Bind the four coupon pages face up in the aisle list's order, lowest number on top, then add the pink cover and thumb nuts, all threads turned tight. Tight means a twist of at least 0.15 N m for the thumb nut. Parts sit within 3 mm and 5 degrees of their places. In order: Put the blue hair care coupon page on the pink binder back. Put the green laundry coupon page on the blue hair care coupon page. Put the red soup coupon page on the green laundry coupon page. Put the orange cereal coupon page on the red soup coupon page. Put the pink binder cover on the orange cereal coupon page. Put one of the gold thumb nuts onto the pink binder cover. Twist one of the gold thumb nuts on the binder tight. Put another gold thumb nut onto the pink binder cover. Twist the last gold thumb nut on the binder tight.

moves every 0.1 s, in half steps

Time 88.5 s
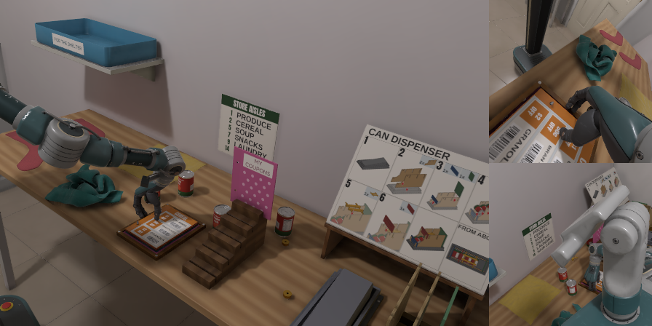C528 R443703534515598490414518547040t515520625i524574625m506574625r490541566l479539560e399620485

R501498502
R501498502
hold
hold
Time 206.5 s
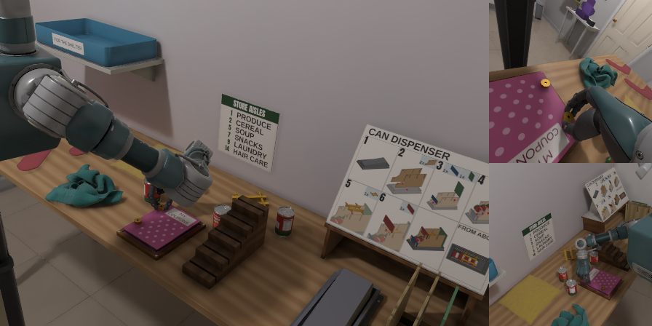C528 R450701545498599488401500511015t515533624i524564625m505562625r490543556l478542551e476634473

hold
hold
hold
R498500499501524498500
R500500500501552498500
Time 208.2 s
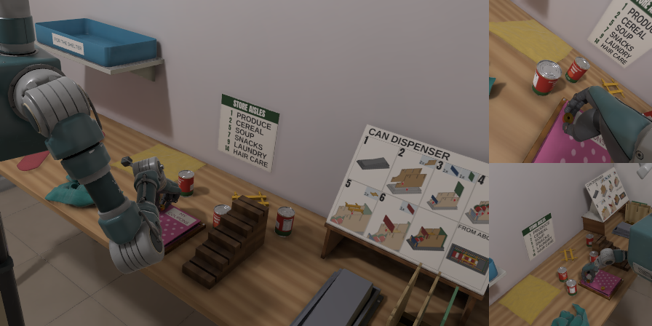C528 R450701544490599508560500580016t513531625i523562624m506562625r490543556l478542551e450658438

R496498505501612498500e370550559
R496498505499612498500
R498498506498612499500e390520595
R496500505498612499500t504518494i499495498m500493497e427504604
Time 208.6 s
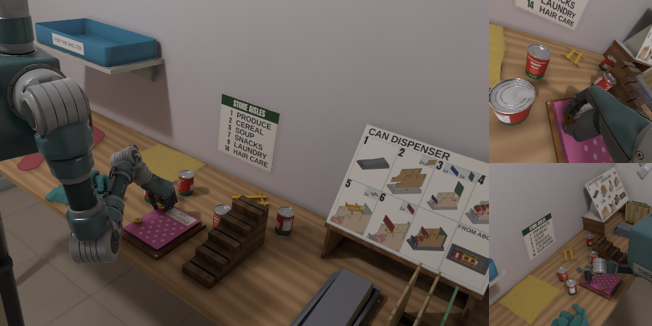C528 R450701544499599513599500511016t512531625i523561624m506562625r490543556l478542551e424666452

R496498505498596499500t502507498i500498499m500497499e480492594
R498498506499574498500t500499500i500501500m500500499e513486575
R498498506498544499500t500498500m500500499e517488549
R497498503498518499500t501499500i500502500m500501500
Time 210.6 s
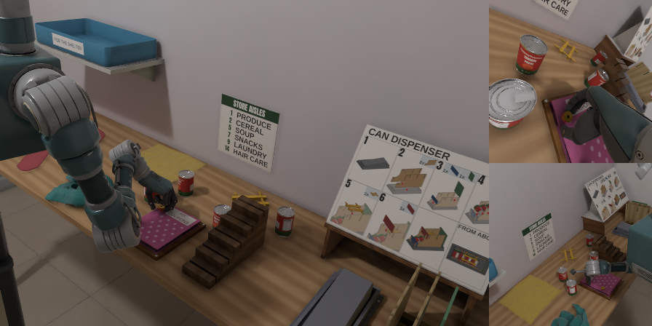C528 R450701543501600500598499519031t515524625i523569625m506570626r490540566l479539559e439663456

R501500496500380500500
R501500498501380502500
R499500502501380502500e616426447
R499498502501380502500
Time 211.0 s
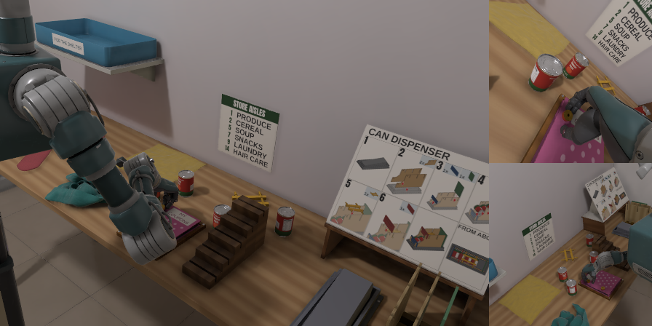C528 R450702543501600499547500588031t515524625i523570625m506570626r490540566l479539559e462651441

R501498502501384502500
R501498502501398502500
R501496504501410502500
R499496504501416504500
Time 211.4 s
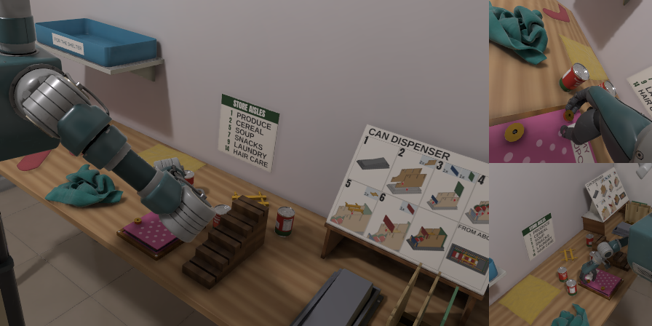C528 R450702543502600500473501596031t515524625i523570625m506570626r490540566l479539559e481634444

R501496504499420502500
R501498504499422502500
R498498506499420502500
R496496505501412502500
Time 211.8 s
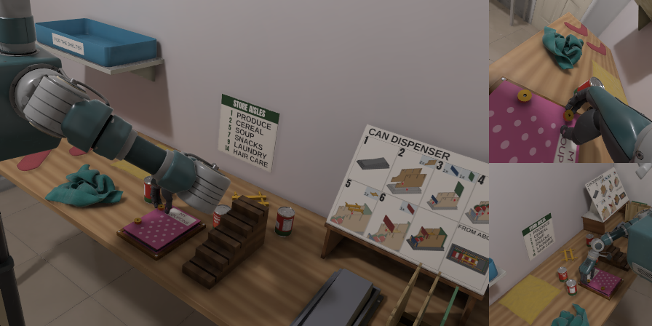C528 R451702544501600500424501565031t515524625i523570625m506570626r490540566l479539559e487625456

R494496505501404502500
R494498505499394502500
R494498505500388500500t500503500i500499501m500497500
R493498504500400500500t500506500i500496501m500494500
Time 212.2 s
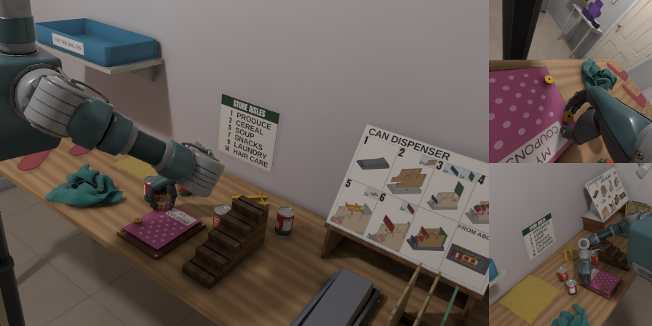C528 R450701545501600501400501495030t515524625i523570625m506569626r490540566l479539559e482625474

R495498503500424500500t500506500i500495500e474488574
R496500499498456499500t500506500i500493500m500494500
Rt500505500i500493500m500494500
Rt500503500i500498500m500494500
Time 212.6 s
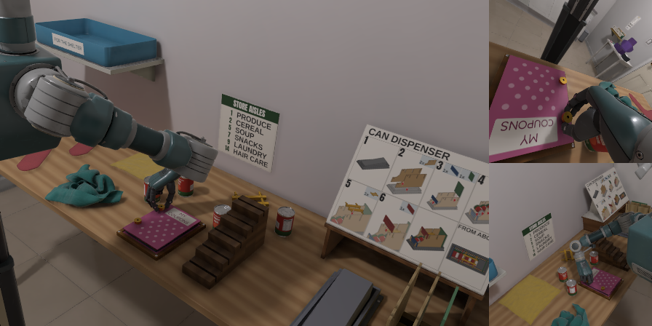C528 R450701545500600500408500460018t515530625i524564626m506562626r490540566l479539559e478624484

Rt501505499i500496499m500498499
R500500500t501513496i499493497m500495497r500501498l500500498
R500500500500502500500t502520493i499489496m499492495r500500497
R500500500500522500500t502521492i498489496m499490495l501500497
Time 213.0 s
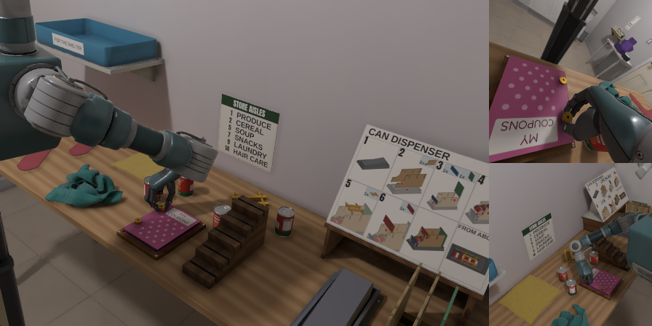C528 R450701545500600500408500460016t515532625i524564626m506562626r490541564l478540558e478624484

R500500500501548498500i498488496m499489495r500500497
R499500498501576498500i498487496r500500497l501501498
R501500498501598498500i498487496l500500498e531506409
R501500496501608498500m500490496r500500497l500500498
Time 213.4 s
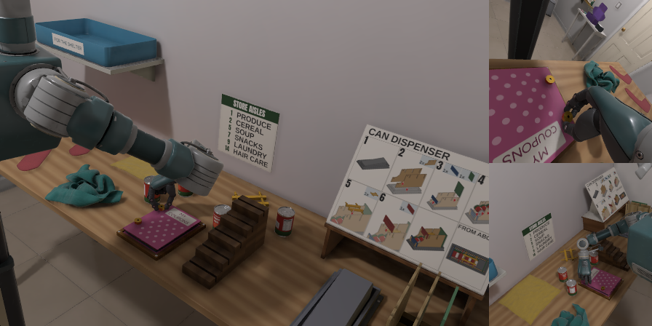C528 R450701545501600500401501511014t514533624i525563626m505561625r491540561l479540555e483626470

R501500496501608498500
R499500496502598501500t504519494r499501497l500501498
R499500496502586501500
R499500496501576498500
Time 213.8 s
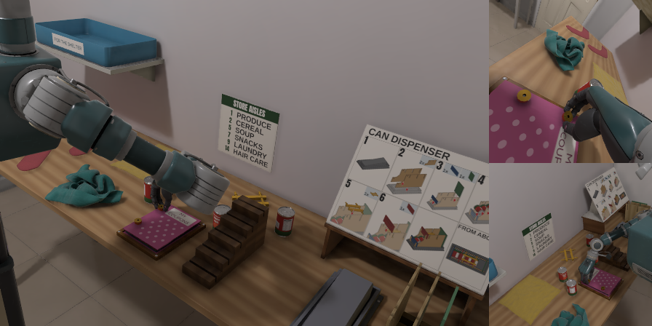C528 R451701544500600500432500573014t514533624i525564626m505561625r490541558l478541553e486626454

R497500497501570498500r500501499l500501498
R497500497501568498500
R495502496501572498500
R495502496501586498500i497486496r500501499
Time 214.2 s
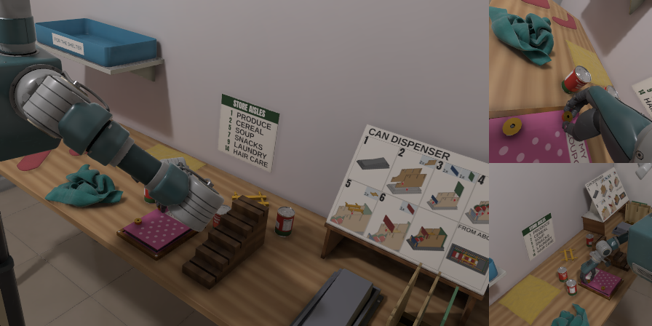C528 R451701544500600500477500597014t515533624i525564626m505561625r490542557l478542551e482632445

R495500496501598498500
R494500498501606498500
R494500498499612498500e404582515
R494500500499614498500
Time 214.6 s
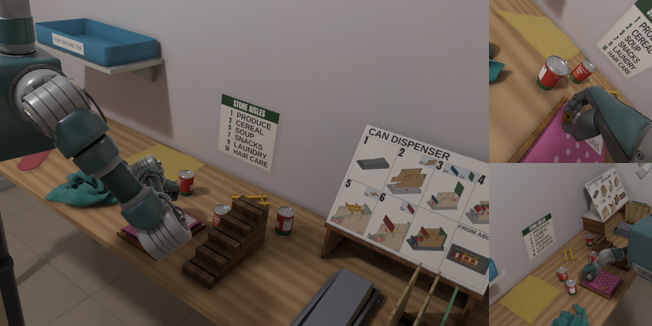C528 R450701543500600500550500587014t515533624i525563626m505561625r490542556l478542551e465650442

R494500500499612498500
R494498500499612498500e398554570
R493498502499610498500t503517494i497490496m500493497r500501500
R493498502499594498500t501506498i499496499m500497499
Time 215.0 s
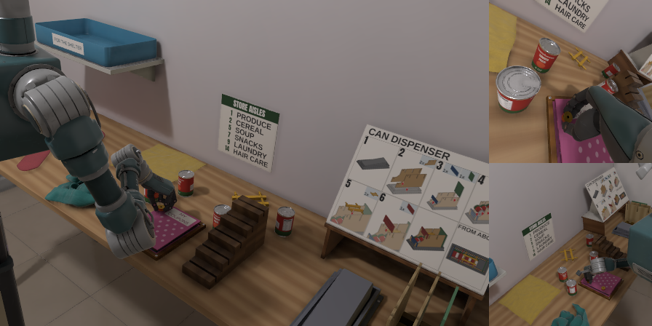C528 R450701543500600501597500524015t514532624i524563626m505561625r490542556l478542551e443662455

R493498502499572498500t500499500i500501500m500501500r500499500
R494498500499540498500i501501500m500501500r500499500e470502537
R496498501t500499500i500502500m500502500
R498498499498496499500t500498500i500502500
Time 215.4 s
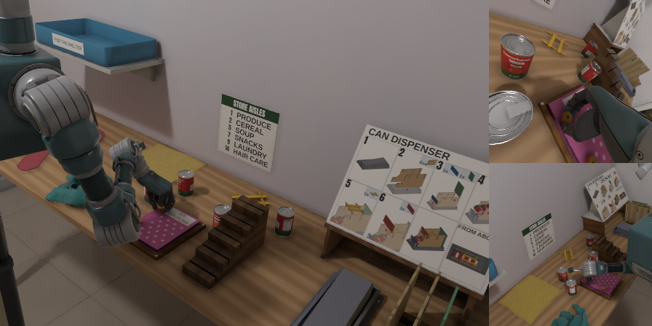C528 R449701543501600501600499490019t514530625i525565626m505563626r490542556l478542551e435663463

R498498499500488500500t500495500i500505500m500505500r500500501l500500501
R498500499500472500500t501496500i499504500r500500503l500499504
R498502499500452500500i499502500r500499504l500499503
R501500498499426502500m501501500r500498507l501498505
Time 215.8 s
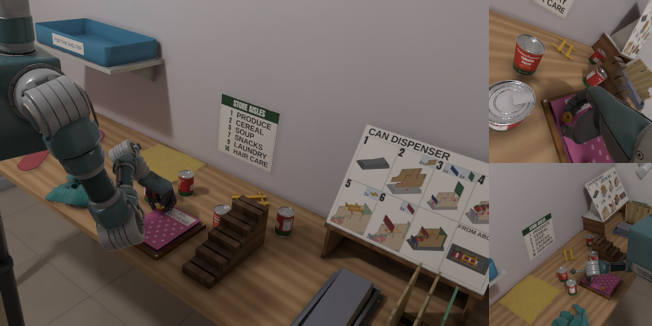C528 R449701543501600500599499511028t515526625i524569626m506568626r490542559l478541554e440662458

R501500498499404502500r500499505l500500503e589470431
R501500498500394500500r500500504l500500503
R502500499500392500500r500500502l500500502
R500498500499392502500i500499500r500500502e602430451
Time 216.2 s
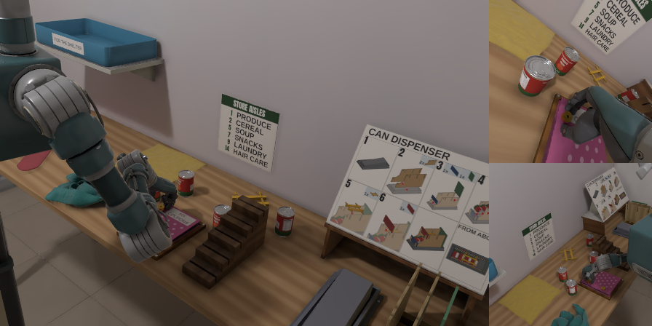C528 R450702543501600500566499575028t515525625i524569626m506568626r490541564l478540558e459654445

R499498502501392502500
R501500502501392502500l501500501
R499500502499396502500
R501498502499406502500i500500499
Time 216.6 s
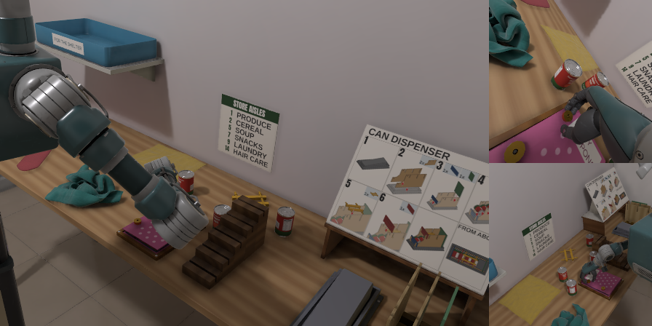C528 R450702543502600500494501600027t515525625i524568626m506568626r490540566l479540559e478638443

R501498502501418502500l500499501
R501498502501424502500
R501498502499426502500
R499498504499426502500
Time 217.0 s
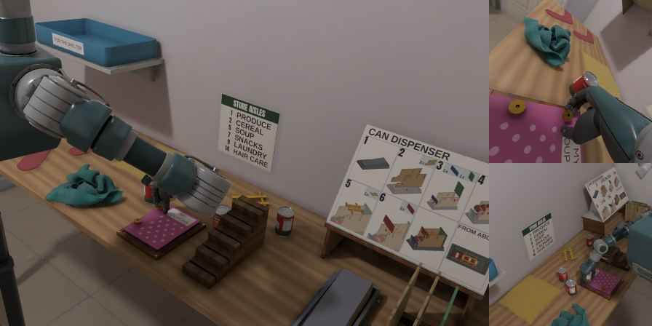C528 R451702544501600500440501580028t515525625i524569625m506568626r490540566l479539560e488624453

R497498503499424502500
R495496503499412502500i500498500
R495496503499398502500
R494498505500392500500
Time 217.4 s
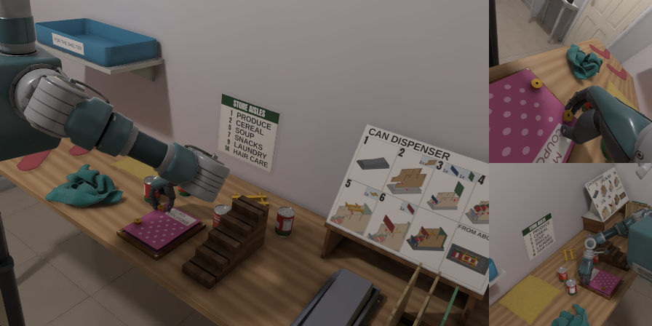C528 R451701544501600500404501529028t515525625i524568625m506568626r490540566l479539560e485624466

R494498505500394500500t500504500i500499500m500496500e470492600
R495498503500410500500t500506500i499500500m500494500
R498498501500434500500i500501500m500494500
R499500498500464500500t500505500m500494500
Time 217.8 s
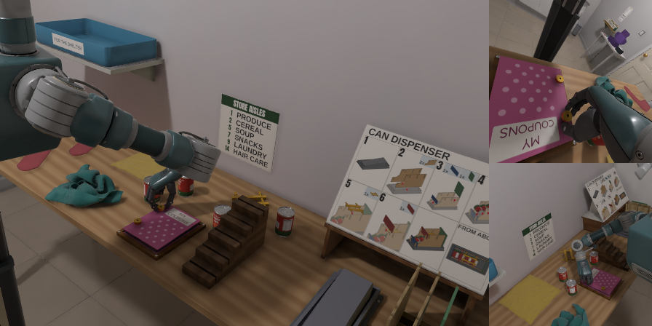C528 R450701545500600501406501465021t515530625i523569626m506563626r490540566l479539560e480623483

R499500498t500505500m500500499
Rt500505500
Rt500505498i500497499m500496498
R498500499498504499500t501511496i499493499m500490497r500500498l500501498
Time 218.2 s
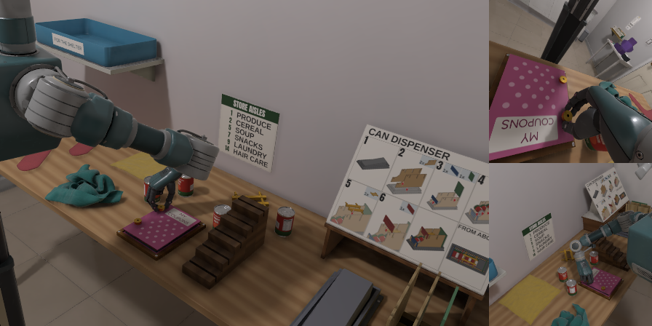C528 R450701545500600501408500460017t515533625i524569625m506563625r490540566l479539560e479623484

R497500497498524499500t502517493i499490497m499487495r500500497l501500497
R499500496501552498500t503518493m499487495e521502456
R499500496501580498500i499492498r500500497l501501497
R500500494501602498500t503519493m500490496r500500497l501500497
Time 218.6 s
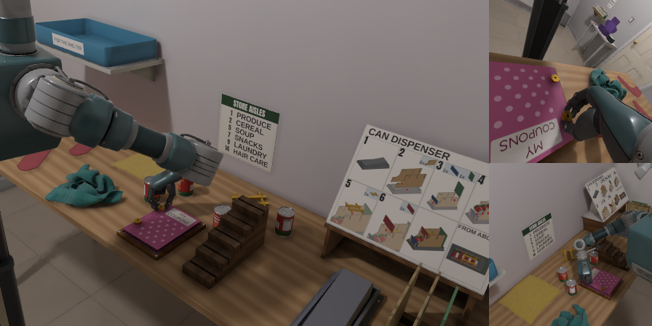C528 R450702545501600500400501493014t515534624i524566625m506560625r490540563l479539557e483623476

R500500494500610500500e530502400
R500500494502608501500r500500497l500500498
R497500495500598500500
R495500494500586500500t502518494r499501497l500500498
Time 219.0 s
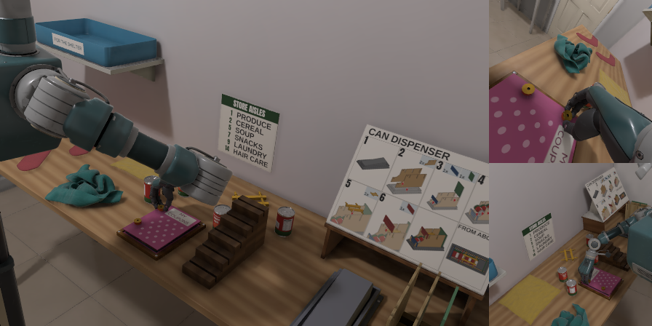C528 R451701544501600500423501563014t515535624i524566625m506560625r491540559l479540554e488623458

R495500496502574501500
R493500496502566501500i498491498l500501498
R493500496500568500500
R490500497500574500500r500501499
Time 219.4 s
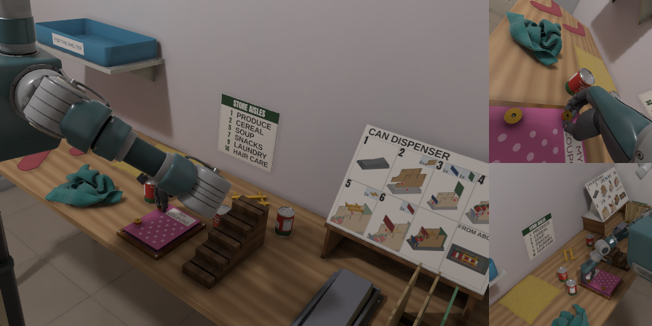C528 R451701544500600500464500593014t515534624i524566625m506560625r490541557l479540552e487626449

R490500497501588498500
R492500498501600498500r500501499l500501499
R492500500502608499500
R491500502502612499500
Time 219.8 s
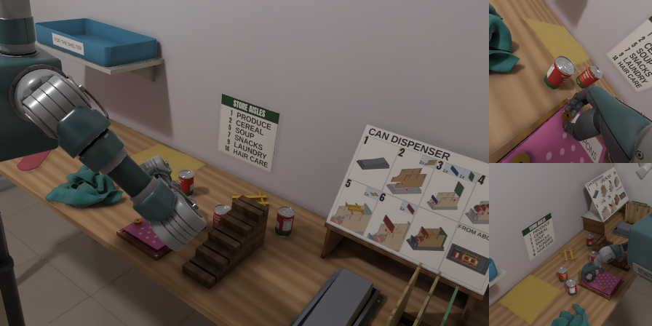C528 R451701543500600500531500595014t515534624i523566625m506560625r490542556l478541551e472644442

R493498502501614498500e402578535
R493498502501616498500
R494498505501616498500e398554570
R493498502501612498500t502514495i499494498m500493497r500501500
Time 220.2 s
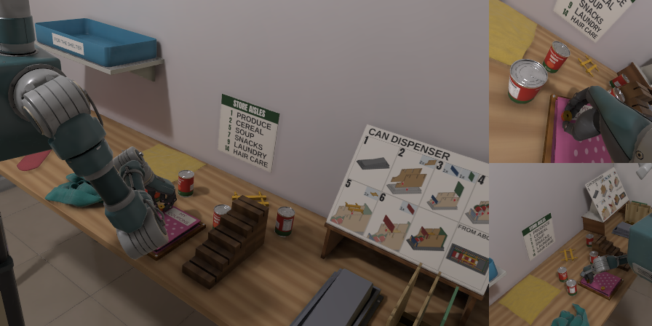C528 R450702543500600500591500541014t515534624i523566625m506560625r490542556l478542551e451658452

R495498503501594498500t501505498i500498499m500498499
R495498503501570498500t500499500i500501500m500501500r500499500
R498498501501538498500t500499500i500502500m500501500r500499500e474504532
R498498501501510498500t500499500i500502500m500502500
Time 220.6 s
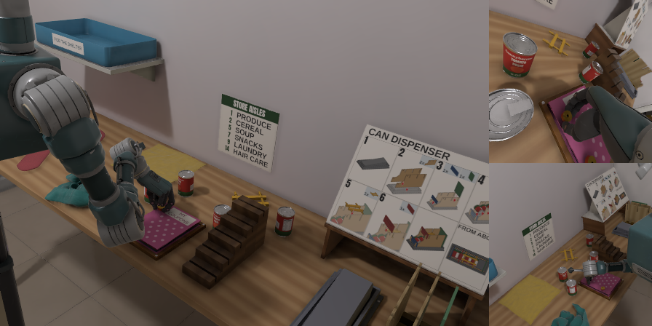C528 R449702543500600500600500491018t515532624i524567625m506562626r490542556l478542551e438662463

R498498499501496498500t500498500i500502500m500502500
R498498499500488500500t500495500i500504501m500506500r500500501l500499501
R498500499500470500500t500494500i500502500m500506500r500498503l500499503
R498500499500448500500t500496500i500500501m500504500r500499506l500499503
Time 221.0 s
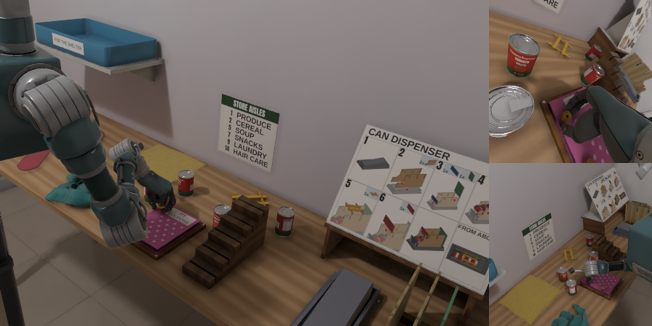C528 R449701543501600500600499502026t514527624i524571626m506567626r490541557l478541552e441662461

R501500498500424500500i500497500r500499504l501499506e569480443
R501500498499404502500r500500503l500500504
R502500499499394502500r500500502l500500502
R500500500500392500500t501500500r500500502l500500502e599438440
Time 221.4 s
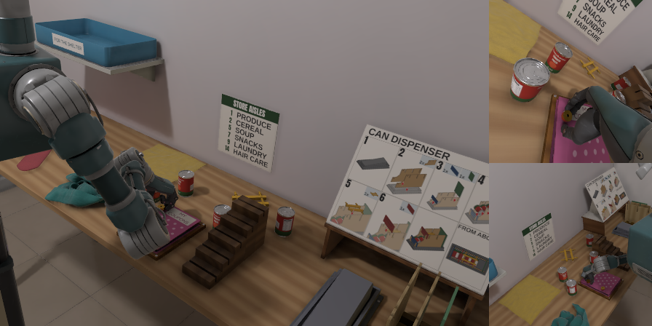C528 R450702543501600500578500562027t514526624i524568626m506568626r490540562l478540557e457655448

R500498500502392501500r500500502
R500498500501392502500r500500502
R498500501499392504500r500500502
R498500501499396502500i500499499r500500502l501500501e585406521
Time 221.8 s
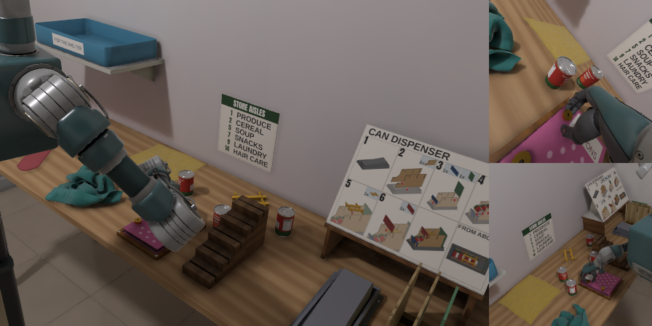C528 R450702543501600499511500599028t515526624i524569626m506568626r490540565l478540558e476640443

R499498502501410502500
R504498501501424502500l500499501
R501498502499430502500i500499500l500499501
R501498502499430502500e524452553
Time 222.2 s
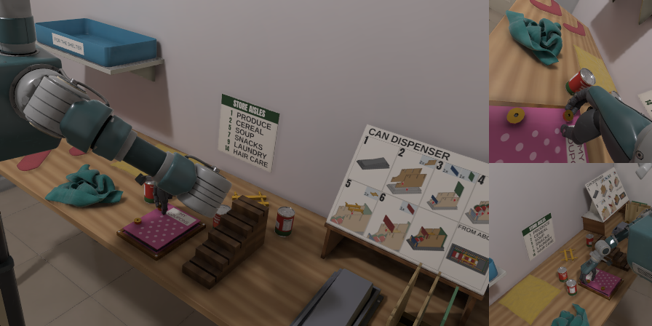C528 R451702544501600500453500588028t515526624i524569625m506568626r490540566l479539560e488623452

R499498504499430502500i500498500
R498498501499430502500
R495496503499420502500
R495498503499406502500i500498500
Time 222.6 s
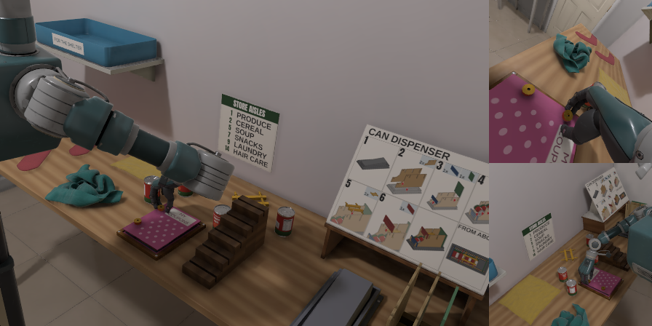C528 R451702544501600500414501552028t515526624i524569625m506568626r490540566l479539560e488621462

R494498505502398501500
R495498503502394501500i500498500m500499500e471496598
R495498503500404500500t500505500m500494500
R498498501498424499500i500499500
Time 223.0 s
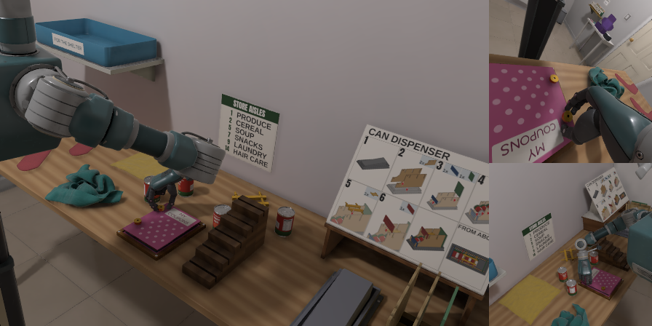C528 R450701545500600501402500481026t515526624i524568626m506567626r490540566l479539560e482621480

R496498499498452499500m500494500
R498498499500478500500t500504500
Rt500504500m500500499
hold
